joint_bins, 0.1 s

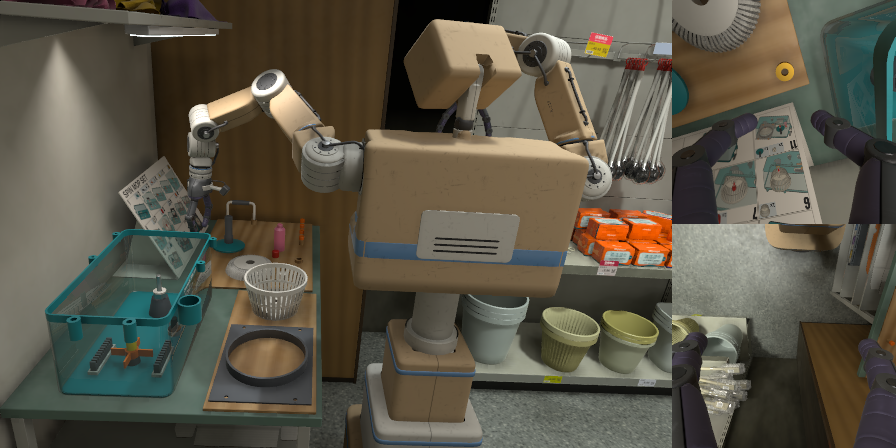R joints 155 -12 -144 65 -69 83 59, 390 -119 475, 0 0 -100, 0 100 0, 126, tips 0 -74 146, 0 74 147. L joints 118 21 116 86 52 26 143, 319 615 178, 1 6 -100, -96 28 1, 45, tips 0 31 146, 0 -31 146. Torso joints 522. Base. Camera -960 315 711, 93 -6 -37, -4 -100 7

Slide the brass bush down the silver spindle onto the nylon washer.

128 128 128 128 128 128 128 255 128 128 128 128 128 128 116 134 136 119 128 124 122 92 128 128 128 128 128 128 128 128 128 128
